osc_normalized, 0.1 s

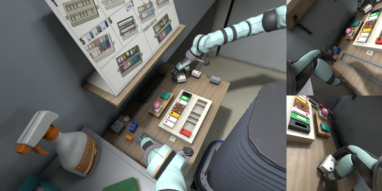R 507 -153 37, 0 0 -100, 75 67 0, 45, tips 13 10 104, 18 68 105, 4 68 106. L 404 294 121, 0 0 -100, -94 34 0, 50, tips 13 -8 104, 17 -71 106, 4 -71 105. Base. Camera 269 408 671, 43 -44 -79, -82 -56 -14

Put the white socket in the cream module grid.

[0.000, 0.000, 0.000, 0.000, 0.000, 0.000, 0.31, 0.000, 0.000, 0.000, -0.006, 0.007, -0.003, 0.000, 0.011, -0.002, 0.000, 0.000, 0.000, 0.000, 0.000, 0.000, -0.24, 0.000, 0.000, 0.000, 0.000, 0.000, 0.000, 0.000, 0.000, 0.000, 0.000, 0.000, 0.000]
